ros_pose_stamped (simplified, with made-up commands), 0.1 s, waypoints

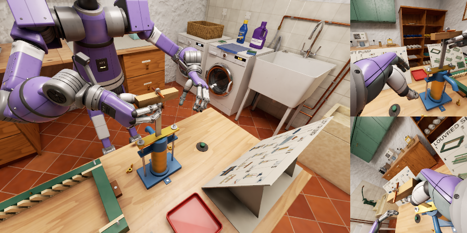R 570 7 324, 5 98 -22, 97 -10 -23, 0, tips 12 39 123, 23 51 125, 6 55 125, -10 43 55. L 516 177 232, 25 -59 -77, -95 0 -31, 72, tips 15 -3 125, 21 -90 126, 4 -90 125, -13 -91 121. Base. Camera 877 -166 572, -61 48 -63, 58 81 5
right_pose: {position: {x: 0.5702, y: 0.0068, z: 0.3236}, orientation: {x: -0.625, y: -0.466, z: -0.399, w: 0.482}}
right_gripper: {position: 0.0000}
right_thumb: {thumb_x: 0.0123, thumb_y: 0.0391, thumb_z: 0.1235}
right_index: {index_x: 0.0234, index_y: 0.0511, index_z: 0.1247}
right_middle: {middle_x: 0.0059, middle_y: 0.0551, middle_z: 0.1247}
right_ring: {ring_x: -0.0101, ring_y: 0.0433, ring_z: 0.0553}
left_pose: {position: {x: 0.5164, y: 0.1774, z: 0.2316}, orientation: {x: 0.632, y: -0.697, z: 0.320, w: 0.111}}
left_gripper: {position: 0.0722}
left_thumb: {thumb_x: 0.0154, thumb_y: -0.0029, thumb_z: 0.1246}
left_index: {index_x: 0.0208, index_y: -0.0900, index_z: 0.1256}
left_middle: {middle_x: 0.0039, middle_y: -0.0902, middle_z: 0.1254}
left_ring: {ring_x: -0.0126, ring_y: -0.0910, ring_z: 0.1214}
base: {forward: 0.0000, left: 0.0000, turn_left: 0.000}

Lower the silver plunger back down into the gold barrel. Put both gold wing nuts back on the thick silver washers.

right_pose: {position: {x: 0.5702, y: 0.0067, z: 0.3098}, orientation: {x: -0.585, y: -0.518, z: -0.421, w: 0.461}}
right_thumb: {thumb_x: 0.0301, thumb_y: 0.0795, thumb_z: 0.0973}
right_index: {index_x: 0.0181, index_y: 0.0309, index_z: 0.1138}
right_middle: {middle_x: 0.0045, middle_y: 0.0304, middle_z: 0.1072}
right_ring: {ring_x: -0.0101, ring_y: 0.0429, ring_z: 0.0556}
left_pose: {position: {x: 0.5154, y: 0.1776, z: 0.2319}, orientation: {x: 0.633, y: -0.697, z: 0.319, w: 0.108}}
left_gripper: {position: 0.0716}
left_thumb: {thumb_x: 0.0154, thumb_y: -0.0024, thumb_z: 0.1245}
left_index: {index_x: 0.0217, index_y: -0.0897, index_z: 0.1256}
left_middle: {middle_x: 0.0039, middle_y: -0.0900, middle_z: 0.1255}
left_ring: {ring_x: -0.0126, ring_y: -0.0906, ring_z: 0.1214}
base: {forward: 0.0000, left: -0.0006, turn_left: 0.000}
